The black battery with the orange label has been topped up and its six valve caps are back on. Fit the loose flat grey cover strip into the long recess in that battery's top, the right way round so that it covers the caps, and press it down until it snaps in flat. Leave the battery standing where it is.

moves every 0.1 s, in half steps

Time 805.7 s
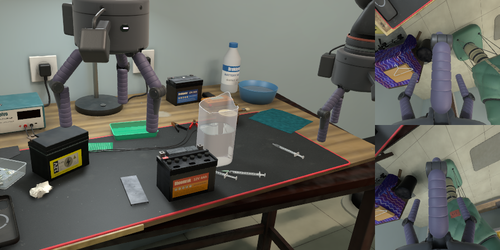C523 R571564399500600500587500549102e630449362 L480545358500600500587500549102e513442288

R502498499 L502496499500500500460
L502506513502498501500
L502518534506492502500
L501538565508488502500
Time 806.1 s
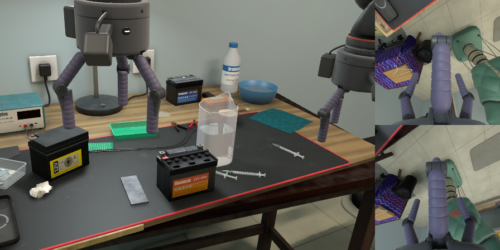C523 R571564399500600500587500549102e630449362 L480547361500600501586499551094e513443290

L500554592511484503500
L499566608512484502500
L499574616514482502500
L501576617514482502500
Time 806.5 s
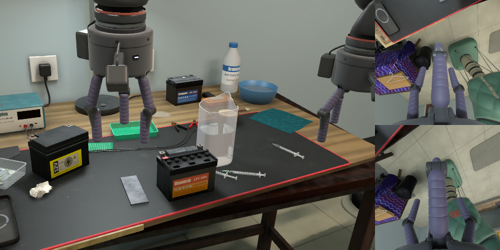C523 R571564399500600500587500549102e630449362 L479558378499600507581497558062e510451301

L501580617515482505500
L501582617515482505500
L501586615515482505500
L500588613514482502500
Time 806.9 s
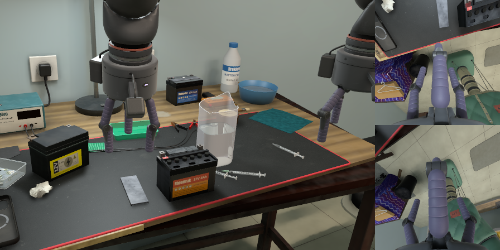C523 R572564399500600500587500549102e630449362 L479571396496599514575494565062e508463315

L499592608516482503500
R501496498 L499598602515482505500
L499604596515482505500
L501604582513482504500
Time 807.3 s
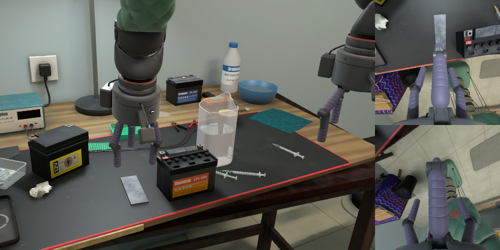C523 R571564399500600500587500549102e630449362 L478587412493598520569490572062e507478328

L499600565513484504500
L500582542511486503500
L499560523510490503500
L499534510
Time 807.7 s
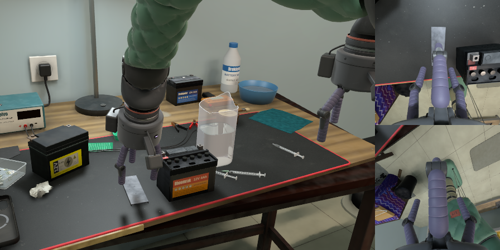C523 R571564399500600500587500549102e630449362 L478600419490596524564487576062e508491335

L501516502504496501500
hold
hold
hold
hold
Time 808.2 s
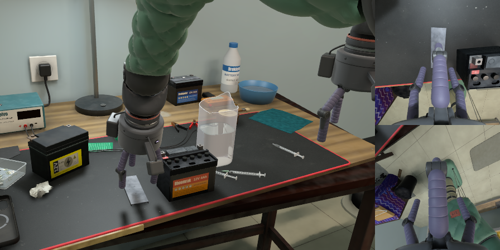C523 R571564399500600500587500549102e630449362 L478601419490596525563487577062e508493335

hold
hold
L501494496
L501492496
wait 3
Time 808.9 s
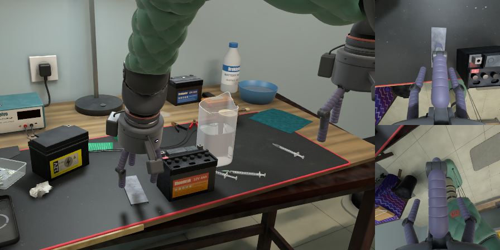C523 R571564399500600500587500549102e630449362 L478601419490596525563487577062e508492335

L503528497
L503556497
L503568497
L501554498
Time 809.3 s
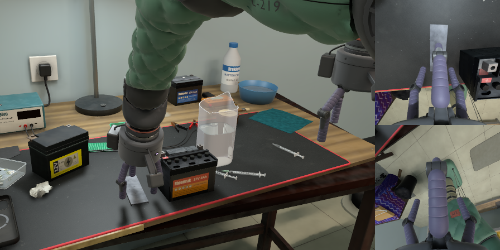C523 R571564399500600500587500549102e630449362 L479609419490596525563487577062e508497336

L501530498
hold
hold
L501504498500500500460
L501504498500500500460
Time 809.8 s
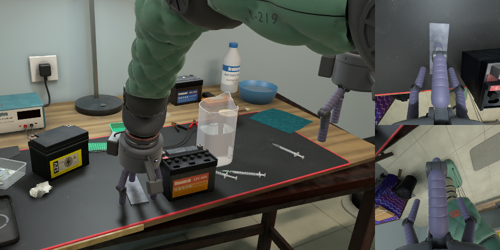C523 R571564399500600500587500549102e630449362 L479611419490596525563486577062e507500337

L501504498500500500490
L501504498502500501490
L502504499502500501490
L503504497500500500460
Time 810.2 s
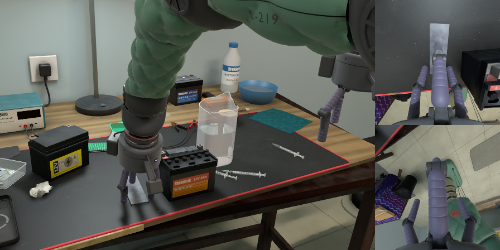C523 R572564399500600500587500549102e630449362 L478611419490596526563486577053e507500337

L503504497500500500490
L503504497500500500490
L503504497500500500490
L502504499502500501490
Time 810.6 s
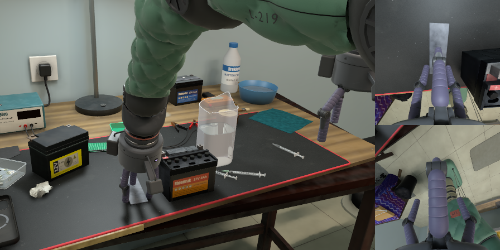C523 R571564399500600500587500549102e630449362 L479611419490596525563486577044e507500337

L502504499500500500490
L502504499500500500490
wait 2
L502494499
L502482499
L503464497
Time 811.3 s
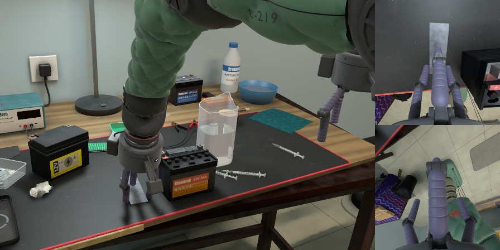C523 R571564399500600500587500549102e630449362 L479611419490596525563486577043e507499337

L501446498
L501438498
L503440497500502500500
L502442499500516500500
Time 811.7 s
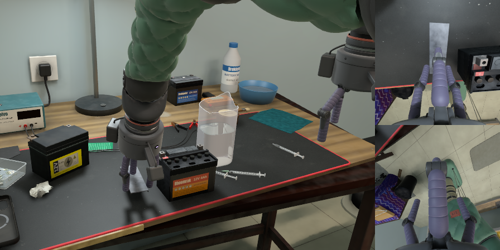C523 R571564399500600500587500549102e630449362 L479603419490596526563486577043e508493335

L502442499500530500500
L502442499500544500500
L502442499500550500500
L502442499502552501500
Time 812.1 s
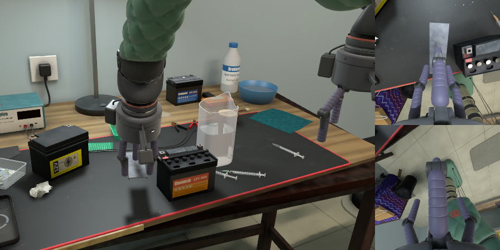C523 R571564399500600500587500549102e630449362 L479594419495596527576486563043e507488333

L502442499502552501500
L505442497502552501500
L505444497500552500500
L509446498500552500500
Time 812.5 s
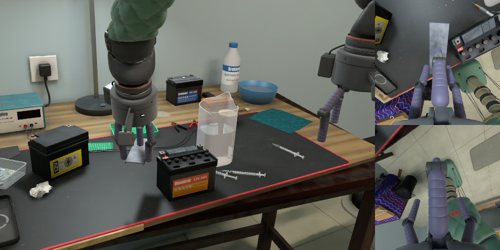C523 R571564399500600500587500549102e630449362 L479586419502596528591486539043e506483331

L513448500500552500500
L526456504500552500500
L538466507500552500500
L548480508500550500500
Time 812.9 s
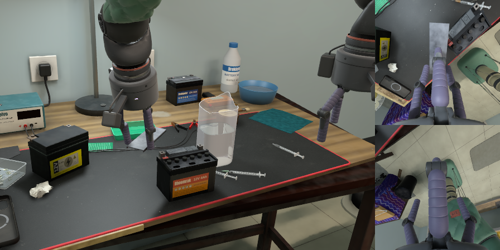C523 R571564399500600500587500549102e630449362 L482579419510596526598487513043e507482330

L552492507500550500500
L554500508500550500500
L554504508502552501500
L554508508502552501500
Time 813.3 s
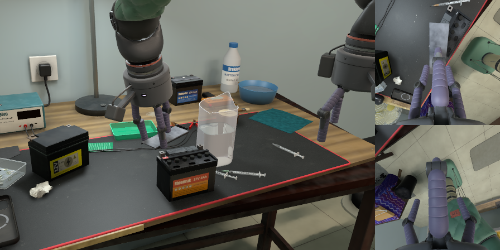C523 R571564399500600500587500549102e630449362 L490579421516596523598487485043e509482333

L552510507502552501500
L548514506500548500500
L544512507500544500500
L534510504500538500500
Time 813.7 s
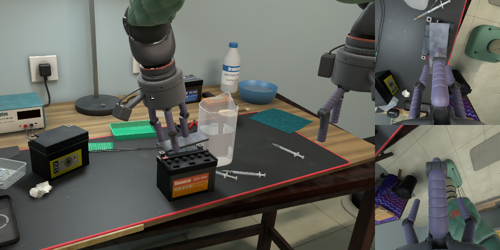C523 R571564399500600500587500549102e630449362 L498581422522596518591487460043e511485336

L527508502500530500500
L515508500500520500500
L509508498
hold
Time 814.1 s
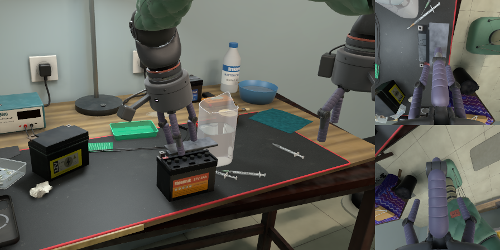C523 R571564399500600500587500549102e630449362 L501583423524596514584487448043e513488338

hold
hold
L501498498501500502500
hold
hold
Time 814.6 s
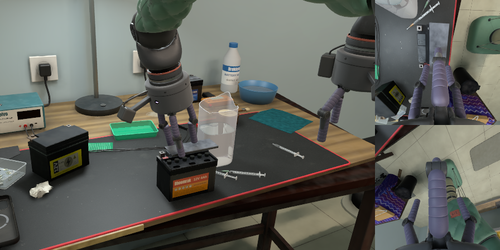C523 R571564399500600500587500549102e630449362 L501584423523596515584488447043e513488338

L501496498500500500500
hold
hold
L501510498
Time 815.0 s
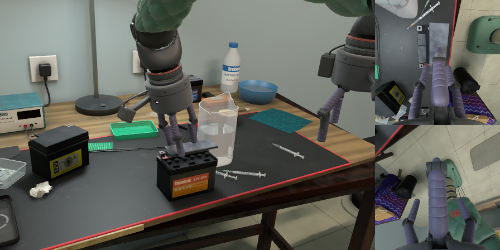C523 R571564399500600500587500549102e630449362 L501584423523596515584488447043e513488338

L500524500
L500532500
L500530500
L500520500
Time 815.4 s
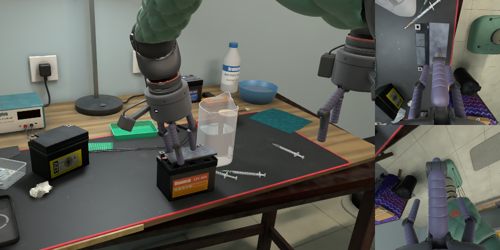C523 R571564399500600500587500549102e630449362 L501589423523596514584487447043e512491339

L501512498
hold
L503504497
hold
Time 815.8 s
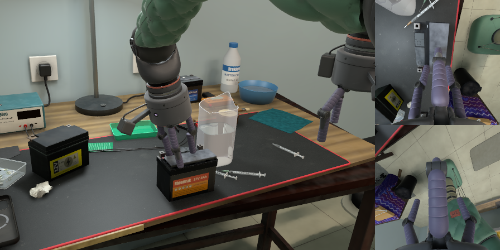C523 R571564399500600500587500549102e630449362 L501590423523596515584488447043e512492340

hold
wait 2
L501498498500502500514
hold
hold
